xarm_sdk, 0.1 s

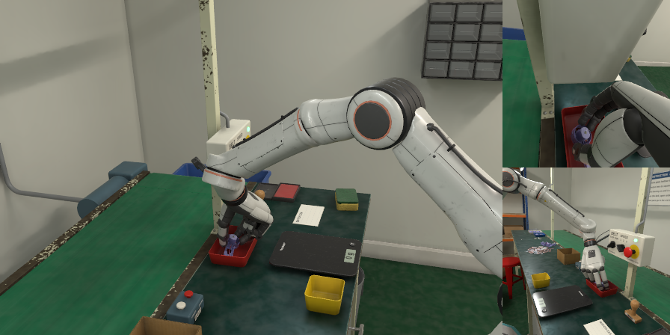R 240 -710 785, 22 -28 -94, -96 -23 -15, 34, tips 22 37 176, 33 92 178, 9 92 178, -14 61 80, -31 59 72. Camera 702 308 1464, -42 -82 -39, -88 47 -3
arm.set_servo_cartesian([239.7, -709.5, 785.2, -170.7, -18.6, -79.7])
arm.set_gripper_position(212)
arm.move_thumb(21.5, 36.9, 176.4)
arm.move_index(33.4, 92.4, 177.9)
arm.move_middle(8.9, 91.9, 178.1)
arm.move_ring(-14.0, 60.6, 79.7)
arm.move_little(-31.0, 59.5, 72.0)

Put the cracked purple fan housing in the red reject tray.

arm.set_servo_cartesian([239.6, -709.3, 791.7, -170.6, -18.5, -79.7])
arm.set_gripper_position(124)
arm.move_thumb(22.0, 41.9, 175.4)
arm.move_index(32.9, 89.4, 177.4)
arm.move_middle(8.9, 88.4, 177.1)
arm.move_ring(-14.2, 60.6, 79.5)
arm.move_little(-30.3, 59.1, 72.4)
